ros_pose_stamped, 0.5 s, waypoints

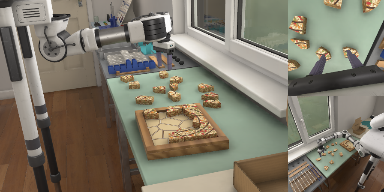R 715 260 78, 0 0 -100, -40 92 0, 66. Base. Camera 320 -1262 542, 17 92 -37, 98 -21 -7
pose: {position: {x: 0.7151, y: 0.2600, z: 0.0783}, orientation: {x: 0.206, y: -0.979, z: 0.002, w: 0.002}}
gripper: {position: 0.0665}
base: {forward: 0.0000, left: 0.0000, turn_left: 0.000}

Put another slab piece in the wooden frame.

pose: {position: {x: 0.7193, y: 0.3210, z: 0.0551}, orientation: {x: 0.315, y: -0.949, z: 0.000, w: 0.002}}
base: {forward: 0.0000, left: 0.0001, turn_left: 0.000}
